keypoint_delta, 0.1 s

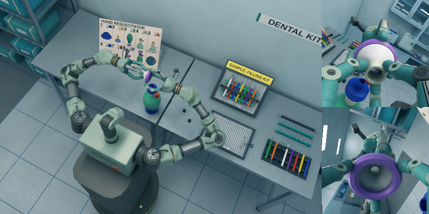R -10 1313 876, -89 0 46, -9 98 -17, 74, tips 0 -45 146, 38 22 146, -40 23 146. L -55 1313 898, 89 -1 -46, -24 -86 -46, 25, tips 0 20 146, 17 -10 146, -17 -11 146. Base. Camera 1673, 3 89 46, 100 -4 0

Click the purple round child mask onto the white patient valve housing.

R500500500499515497501485502t500540484i452472472m548472472 L500500500501505504498494498t500501500i501500500m499500500 B500500500
